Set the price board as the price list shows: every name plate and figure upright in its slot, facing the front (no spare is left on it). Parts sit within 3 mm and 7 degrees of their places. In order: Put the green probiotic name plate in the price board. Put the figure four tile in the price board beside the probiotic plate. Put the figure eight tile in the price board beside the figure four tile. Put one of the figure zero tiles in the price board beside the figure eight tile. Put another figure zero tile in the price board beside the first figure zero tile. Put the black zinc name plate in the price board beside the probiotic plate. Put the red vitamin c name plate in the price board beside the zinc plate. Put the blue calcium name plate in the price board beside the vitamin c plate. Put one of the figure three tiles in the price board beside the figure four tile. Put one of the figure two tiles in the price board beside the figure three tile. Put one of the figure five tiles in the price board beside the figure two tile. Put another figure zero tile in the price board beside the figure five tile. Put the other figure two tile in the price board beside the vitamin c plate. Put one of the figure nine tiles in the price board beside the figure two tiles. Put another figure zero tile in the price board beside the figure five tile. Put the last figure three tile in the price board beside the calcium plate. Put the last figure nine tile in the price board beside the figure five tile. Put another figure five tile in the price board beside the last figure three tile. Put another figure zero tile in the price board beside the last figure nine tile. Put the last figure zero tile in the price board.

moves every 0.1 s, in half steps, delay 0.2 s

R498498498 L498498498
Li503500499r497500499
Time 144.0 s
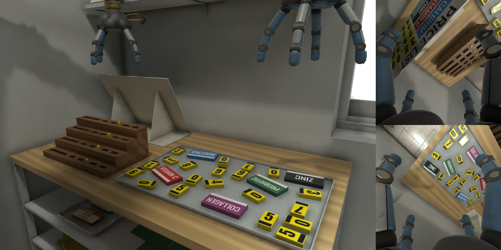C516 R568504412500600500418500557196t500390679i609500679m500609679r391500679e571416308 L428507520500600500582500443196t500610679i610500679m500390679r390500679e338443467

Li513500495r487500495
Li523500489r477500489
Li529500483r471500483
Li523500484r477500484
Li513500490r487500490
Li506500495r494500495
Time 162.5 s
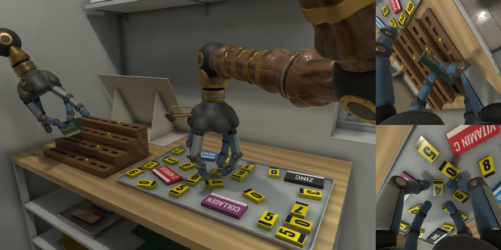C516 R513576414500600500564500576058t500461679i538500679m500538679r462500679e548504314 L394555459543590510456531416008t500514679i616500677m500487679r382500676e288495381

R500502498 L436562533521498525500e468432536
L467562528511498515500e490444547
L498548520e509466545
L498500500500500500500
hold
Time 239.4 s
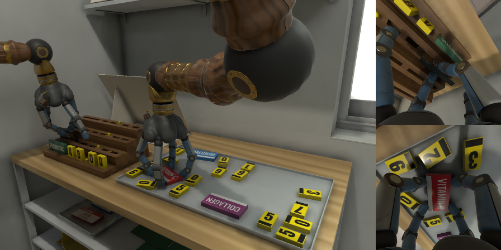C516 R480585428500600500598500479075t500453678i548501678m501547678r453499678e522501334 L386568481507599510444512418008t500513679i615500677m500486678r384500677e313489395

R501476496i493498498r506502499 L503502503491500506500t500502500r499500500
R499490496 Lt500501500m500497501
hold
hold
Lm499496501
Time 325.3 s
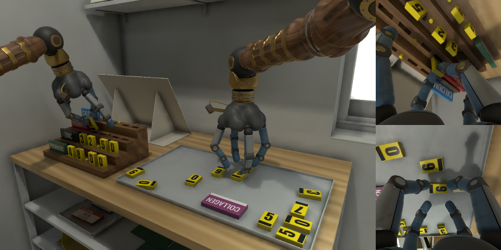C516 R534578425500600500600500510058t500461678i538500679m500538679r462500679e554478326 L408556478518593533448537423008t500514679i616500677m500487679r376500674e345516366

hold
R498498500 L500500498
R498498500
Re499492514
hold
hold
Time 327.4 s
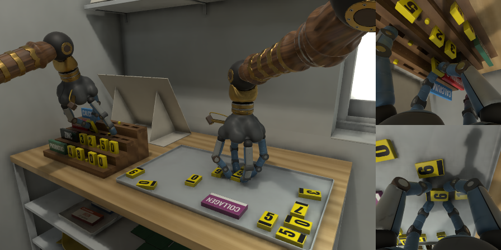C516 R535586425500600500600500510043t500467677i531498677m498530677r470502677e551480329 L409559477506591540447537424008t500514679i616500677m500487679r376500674e348518363

R498492500r504496498 L501500506484500509500
R498484500i495504498m503495498 L506500509479500512500
R500472498 L508502512476502515500
R500466498 L510504512474502517500t500495498m501507496r496500498
R498476498 L508506512477500513500t500498499m500502499r499500499
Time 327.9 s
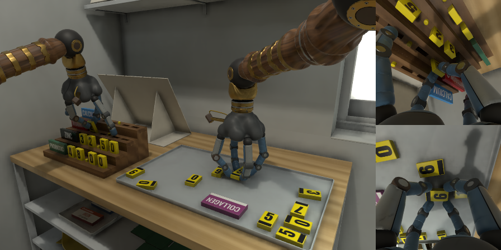C516 R534583425500600500600500510043t500467677i531498677m498530677r470501677e552479328 L410560479497596526444520419007t500514679i616500677m500487679r376500674e348510380

Rm504495498r503496499 L506508509481500510500t500501500m500499500r501500500
L501504504491500506500t500502500m500499500r501500501
R498496498 Lt500502500m500498500r504500502
Rt500503499i495505498m505496498r503496499 Lt500502499m500496500
Li504500498m500496500r499500500
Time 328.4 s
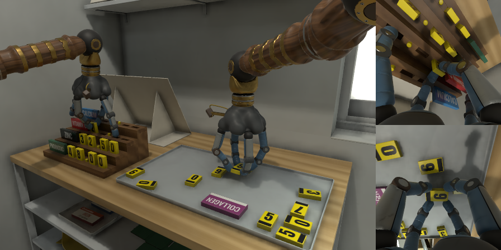C516 R534580425500600500600500510043t500468677i531498677m498530677r470500677e553478327 L411561481488598513443504418010t500517680i616500677m500487678r375500674e351503392

Lm500495501r498500499
Lm500495502
R496496499 L500496498m500494503r498500499
R490484500505498503500 L503472497t500499500m501493503r499500500e499486516
R484470501510498508500 L509448494497498497500t500502500i505500498m501491503r494500496
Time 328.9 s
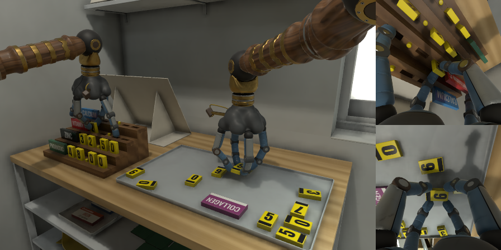C516 R534580425500600499600500510043t500468677i531499677m498530677r470500678e553478327 L411561480488598513443504418013t500518679i619500675m499486677r376500674e351503392

R474462498525494518500i494505498m506496499r504495499e516510442 L534442483484490480500i513500493m501496501r490500493
R463458500539488527500e514526407 L562450470471482463500i516500490m500500499r488500492
R455458501549480529500e501538392 L575462463464476458500i516500489r482500486
R450462504554474526500e488542395 L584472461461472461500i513500491r488500490
R445468507555466518500e480540412 L588482460458468468500i509500494r492500494
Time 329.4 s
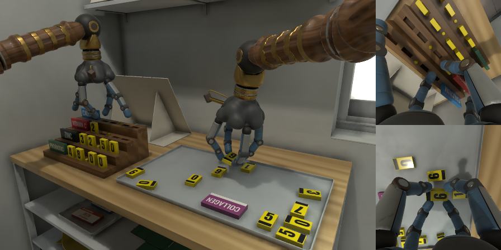C516 R526570427482595526597513521044t500468678i530499678m498530678r469501678e557483307 L424549475510599495454500411021t500520679i635500666m500480679r364500666e355500396

R443474508555460510500e478532432 L591490458456464474500i506500495r495500496
R443478508551456501500e482522451 L593494458456462485500
R445482507549456490500e488514469 L593496456456462497500i502500498r498500498
R447484507548456484500 L594498455456462507500i505500496
R449486508546454477500 L594500455458460516500
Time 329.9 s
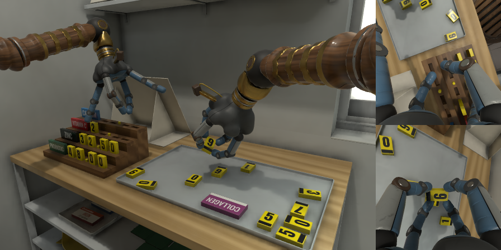C516 R510563430461574555580498560044t500468678i530499678m498530678r469501678e552490289 L451546463533588465485469406021t500520679i642500661m500480679r354500658e369496401

R451486508541456470500t500504498i495506498r505495498 L592502454460462526500i503500497r496500497
R451488508538458467500 L588504453462464533500
R457490509533462468500 L581506456469466538500r497500497
R463490509529468471500 L574510459475468540500
R468490507519478479500 L559510462484478529500
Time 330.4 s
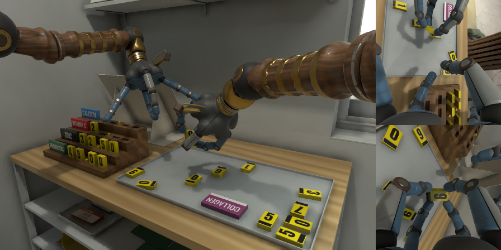C516 R498559433455563563544454577044t500468677i531499678m498531678r469501678e553489290 L476547450527579445529439426021t500520679i646500657m500480679r354500657e392484406

R470492508508488490500 L544508466493490515500
R478494506 L523504480499496504500
R487496501
hold
L497498497
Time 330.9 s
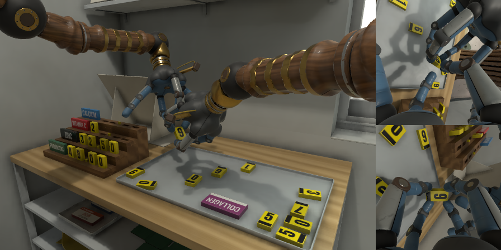C516 R492558435454561564531444577044t500468677i531499678m498531678r469501678e554489293 L486549443521578441546439436021t500520679i646500657m500480679r354500657e403477406

hold
L499506494500498500500
L502518490498496500500
L503522486
L503520484
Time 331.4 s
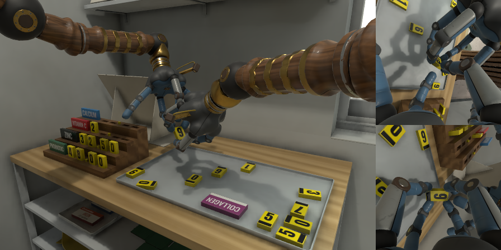C516 R492558435453561564531444577044t500468677i531499678m498531678r469501678e554489293 L487550443522578441546439436021t500520679i646500657m500480679r354500657e403478406

L503514486
L502510490t500498500m500501500
L502504492t500495500m500504500
Rt500503499i496504498m504495498r505496498 L499502494
Rt500501499i498502499m502498499r502498499 Lt500495500m500505500
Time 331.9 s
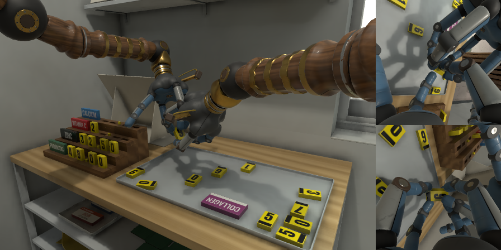C516 R492558435453561564531444577044t500468677i531499678m498531678r469501678e554489293 L489555440522577441547438437019t500519679i646500657m500480679r354500657e405478405

R498494498t500499500i501500500m500501500r499500500 L495496497t500499500m500505500
Rt500499500 Lm500505500
Rt500498500i502501500m501502500r498499500 L497496497m500505500
R496498499t500498500i502501500m501502500r498499500 Lt500497499m500502499
R496498499t500499500i501501500r499499500 Lt500494497i496500503m500506496r504500503
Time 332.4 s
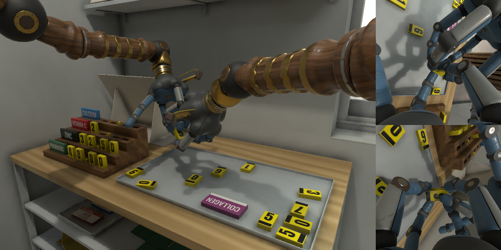C516 R492558435454561564531444577047t500466678i532498678m498532678r468502678e554489293 L489555440522578441547438437010t500516679i646500657m500487680r354500657e405478404

R502492490t500498500i503501500m500503500r497500500 L494500501t500492496i493500506m500509494r507500506
R511486478t500498500e515484485 L489502504i492500506r508500506
R514482474i503500500m500504500r496500500 L477494513502500500500i492500506r508500506
R513482478t500499501i503500501m501503501 L464484527508502500500i492500506r508500506
R506484481502498498500t500499501i503500501m501503501r497499501 L458482526517506496500i492500505r508500505e454526505
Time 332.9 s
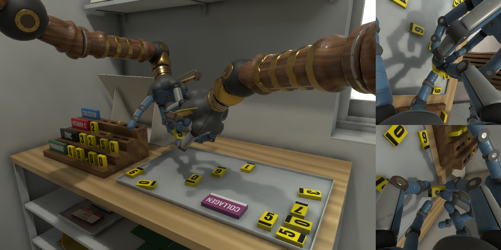C516 R495555432454561564531444576053t500463678i535499678m498536678r464501678e556486289 L487556442522578441547439436008t500514679i638500664m500487679r362500664e404478405

R502488482503496495500t500499501 L456484515524510495500i492500505r508500505
R498490481503494495500m501501500 L459486508528512494500i492500505r508500505
R498490479503494495500t500499500i501501500m501501500 L464486507528514494500i492500505r508500505
R492494478505488487500r499500500 L455484509534518495500i492500504r508500504
R478504477508478473500 L442482512542524495500i492500504r508500504
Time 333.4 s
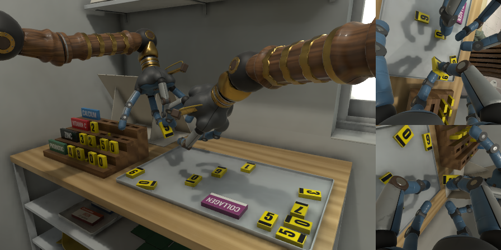C516 R496552427454561564526441576057t500462679i538500679m500538679r462500679e558484284 L476552447522588458538453420008t500514679i626500672m500487679r374500672e388491401

R464512476506472464500 L430480514546528494500i493500504r507500504
R450518477499468459500 L419480515550532496500
R441526479491466455500 L412480518551536499500e426544454
R440532483481470455500 L412484520551538503500e430538452
R443534488471474455500e490492623 L409486524546540506500
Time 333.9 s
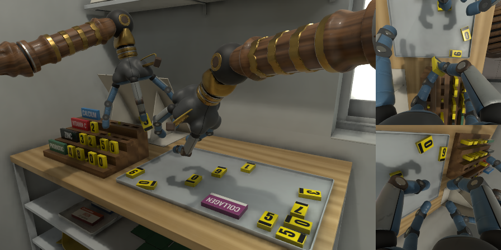C516 R486557420460575553485438577058t500461679i539500679m500539679r461500679e561481293 L457547453520598496511494401008t500514679i617500677m500487679r383500677e368505388

R445536490464478458500e458518628 L405488525543542509500
R446538493460484459500e426546619 L400490526538544512500
R448540493457488464500e407554611 L400496528532546513500
R455538492460492469500e403548602 L399504532528544512500
R465536492467496474500e413538580 L410526540520538510500
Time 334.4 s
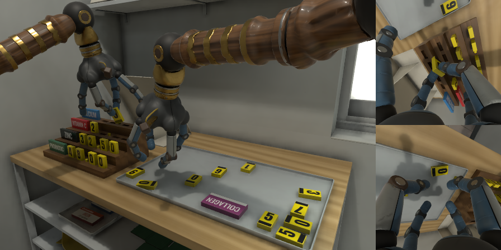C516 R473568417486597519451477584059t500461679i539500679m500539679r461500679e547487323 L431544461518595526469531410008t500514679i616500677m500487679r384500677e353515371

R473534492476498480500e433520563 L430546542512530509500
R481530494486500489500 L466554534507518506500
R489522496 L496548520
R497510495 L507528506
hold
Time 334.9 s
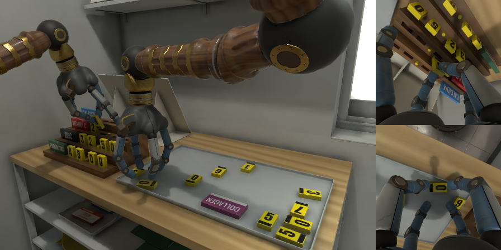C516 R467577415500600499448501585059t500461679i539500679m500539679r461500679e533493336 L417555471520593532447537424008t500514679i616500677m500487679r384500677e348517364

hold
hold
R492500510507500504500 L500506500500500502500
R487504524515500507500 L502512500
R486506530516500510500 L500510498
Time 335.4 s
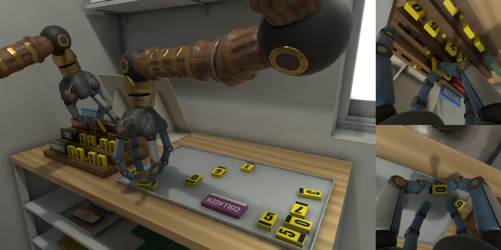C516 R467578415500600500448500585059t500461679i539500679m500539679r461500679e533493335 L417556471519593532448537424008t500514679i616500677m500487679r384500677e348517364

R486510528518500510500 L498502498502500500500
R488516520515500507500 L498500500503498503500
R492518510509498506500 L498500498505496507500
R497512503 L506502493509494514500
R500506500 L512502490514490519500
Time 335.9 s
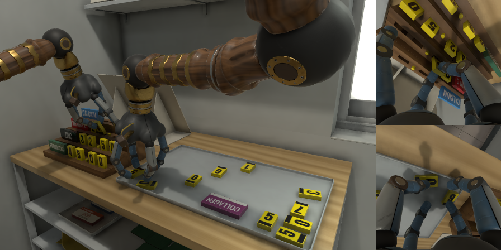C516 R462581423491599514448484584058t500462678i539500679m500539679r461500679e531496331 L417558472516593534447537424008t500514679i616500677m500487679r384500677e349517364

R500504498502502500500t500498501 L510502490509492514500
R500504500t500497502 L504500493
R507504504502500500500 L498500498497500503500
R517504508t500496502 L500500502493502505500
R522504511 L503500507484502507500
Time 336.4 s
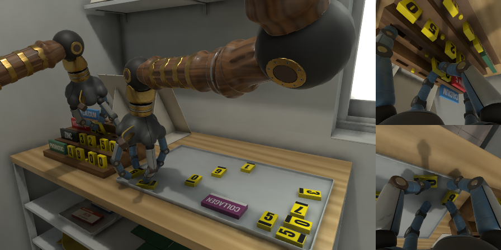C516 R463582423491599514448483584056t500464678i539500679m500539679r461500679e531496331 L419559470505592539447536423008t500514679i616500677m500488678r384500677e351518363

R522504511t500494503 L508500510477500511500
R525504509 L509502514474500515500
R523504509t500493503 L511504515474500517500t500494497i499500500m500506497r501500500
R515504505t500492503 L510506512478500516500t500498499i499500500m500502499r501500500
R506502499 L508508510483500511500t500501500i501500500m500499500r499500500
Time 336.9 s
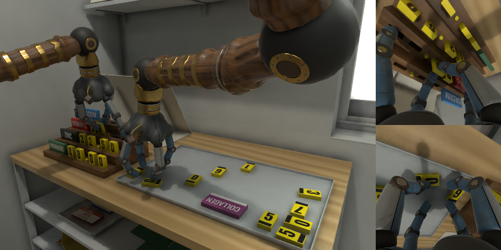C516 R468582427491599514449483584056t500464678i539500679m500539679r461500679e533495332 L420560473494598521444514418007t500514679i616500677m500488678r384500677e353508384

R503492497t500492503 L503502503489500506500t500502500i501500500r499500500
R501482494500500500500 L498500498496500501500t500502500m500498500
R508476481493500494500e511484515 Lt500501499m500497500
R515478468484500488500t500503499
R520490465480500488500t500505498 Lt500501500m501497501
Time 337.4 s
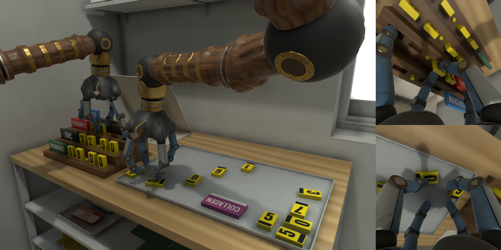C516 R470578425493599512448486584064t500456681i539500679m500539679r461500679e535493332 L421561474488599512444503417011t500517679i617500677m500487678r383500677e356504391

R517500469482500490500 Lm501497501
R510502480489500494500 L500498498
Lt500499500m501496502
Lm501495502
hold
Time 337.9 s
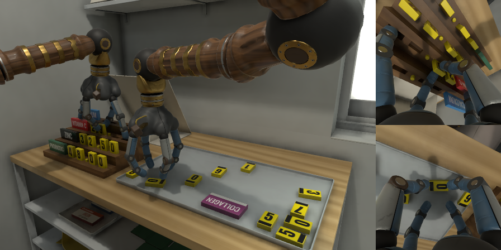C516 R474578419500600501448500585059t500460679i539500679m500539679r461500679e536491335 L421561474488599512444504418012t500518679i617500677m500486677r383500677e356504391

Lm501495503
hold
R500500498 Lm501495503
R501500496
hold
Lm501494503
hold
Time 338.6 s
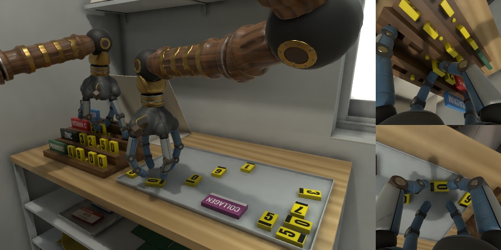C516 R474578419500600500448500585059t500460679i539500679m500539679r461500679e536491335 L421561474488599512444504418012t500517679i617500677m500486678r383500677e356504391

hold
R500500500
Lm501493503e500490508
Re497490505 L500502500e501484506
R498500498e495486505 Le503482503
Re491484502 Le504478501
Re489480502 Le504474501
Re489476502 Lm500492503e506470499
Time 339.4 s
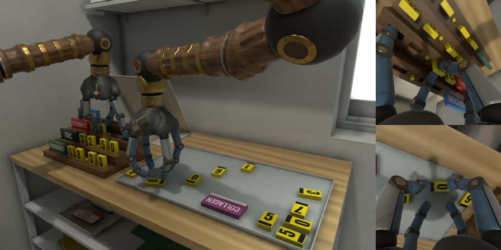C516 R474578419500600500448500585059t500460679i539500679m500539679r461500679e535488336 L421561474488599512444504418012t500517679i617500677m500486678r383500677e356501391

Re487474503 Le506466499
Re485472503 Le506464499
R498500498e483472503 Lm501491504e508462500
Re483470503 Le508460500
Re483470503 Le508458500
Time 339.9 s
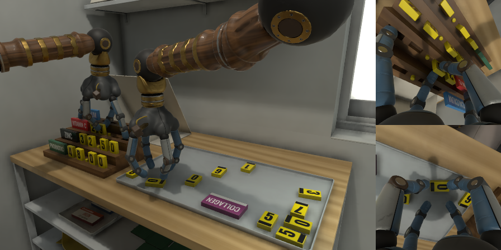C516 R474578419500600500448500585059t500460679i539500679m500539679r461500679e532481335 L421561474488599512444503418012t500517679i617500677m500486677r383500677e357492390

Re483470504 Lm501490505e508458502
Re483470504 Le508458502
Re483468504 Le510458502
Re482468506 Lm500490505e512458503
R500498498e480468506 Le511458504
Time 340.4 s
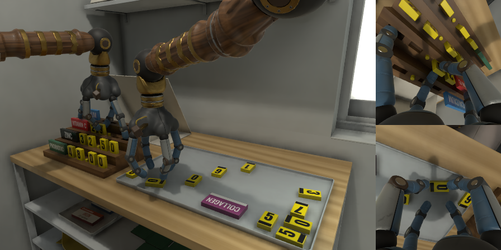C516 R474578419500600500448500585059t500460679i539500679m500539679r461500679e527473336 L421561474488599512444503417012t500517679i617500677m500485678r383500677e358481389

Re480468506 Lm500489505e511456506
Re480470508 Le513456507
Re482474506 Le511464506
R500496498e487480505 Le511470506
Re489484506 L498500500e509476506
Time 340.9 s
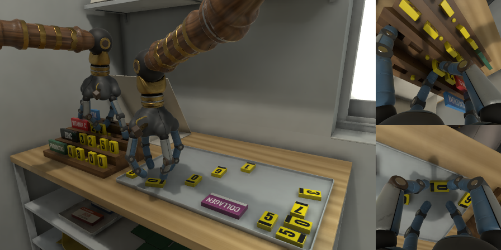C516 R474578419500600500448500585059t500460679i539500679m500539679r461500679e523465337 L421561474488599512444503418012t500517679i617500677m500485678r383500677e360471389

Lm501488505e509482508
L500500500
hold
hold
R498498502
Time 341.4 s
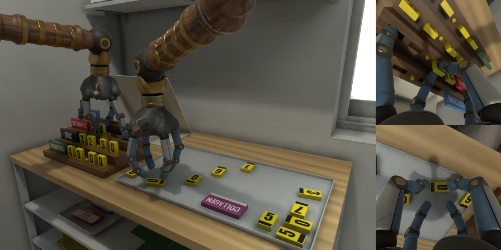C516 R474578419500600500448500585059t500460679i539500679m500539679r461500679e522462337 L421561474488599512444504418012t500517679i617500677m500485678r383500677e361468389

R490498508505500505500 L500490500
R482500517512500509500 L498480500t500502500m501485504
R479504522516500510500 L498464498t500503500m501486503
R479508522518500510500 L497448497500498500500
R484512517515500507500 L489436494500488500500i509500495m500502499r490500495
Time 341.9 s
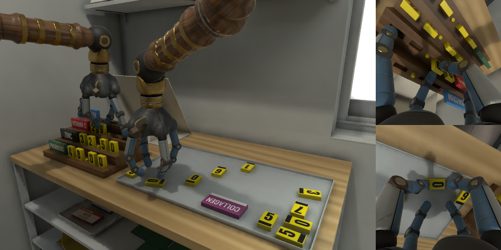C516 R472579422496600506448493585059t500460679i539500679m500539679r461500679e521463336 L421558474489599512444504418022t500518679i617500677m500477681r383500677e361469389

R488516508509500504500 L480428488498476500500i517500490m499508497r483500490
R493512503 L473424482496466501500i519500489m499509497r483500490e491494504
L467426481496460501500i518500488r484500489
R500504498 L467434483496458501500i513500490r486500490
R502504498502500502500 L469444481495460503500i508500493r490500492
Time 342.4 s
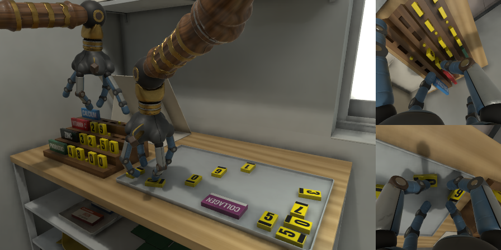C516 R468581426492599514448483584057t500462678i539500679m500539679r461500679e519465333 L416538471487599508465503407022t500520679i637500665m500479679r365500666e356470386

R505504505 L473454484497468503500i505500495r494500495
R508504510t500497501 L478466487497474503500
R507504508 L484476490497482503500
R503500503t500496502 L491482494i501500499r499500499
R502490498t500495502
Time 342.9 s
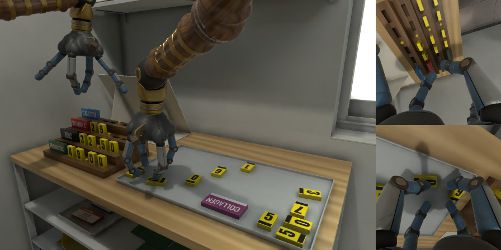C516 R469582427491599514449483584056t500463678i539500679m500539679r461500679e519465335 L409527467484599502492501400021t500520679i645500658m500480679r355500658e355471384

R503480495500500500500
R510474482493500494500t500499501
R517478467484500488500t500502500
R518490463480500488500t500502499e504482528
R515500466482500490500
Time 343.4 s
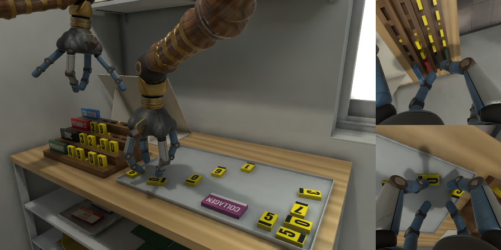C516 R472577424495599509448490585060t500459680i539500679m500539679r461500679e521464334 L409526467484599502492500400021t500520679i645500657m500480679r354500657e355471384

R510502480487500493500 L498498498
hold
hold
hold
R500510498
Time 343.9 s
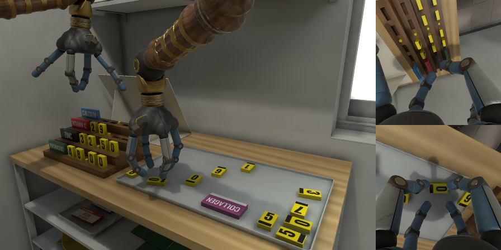C516 R474578419500600500448500585059t500461679i539500679m500539679r461500679e521462338 L408526467483599502492500400021t500520679i645500657m500480679r354500657e355471384

R500524500500498500500
R498530500
R498526498
R500520498502500500500
R500514498t500502500i498500500m500497500r504500500
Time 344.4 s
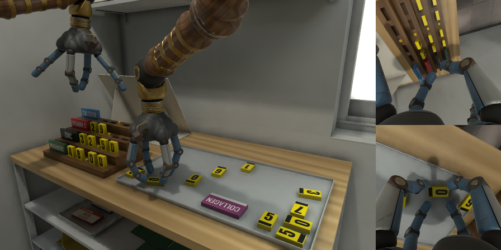C516 R474584420500600499447501585059t500461679i539500679m500539679r461500679e518463339 L408526467483599502492500400021t500520679i645500657m500480679r354500657e355471384

R500508498t500508500i492500500m500491500r509500500
R500504498t500512500i489500500m500489500r511500500
Rt500502499i496500498m500496498r505500498
Rt500503497i493500496m500493496r507500496
Rt500503497i493500496m500492495r509500495
